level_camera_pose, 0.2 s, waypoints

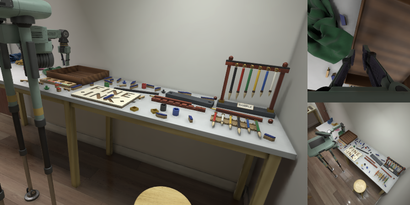R -747 340 1671, 0 100 0, 99 0 -13, 20. Base. Camera 1243, 3 36 93, 100 -8 0
R313585668500600500599500487020 B500500500

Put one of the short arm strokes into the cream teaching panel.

R308585680500600500600500493020
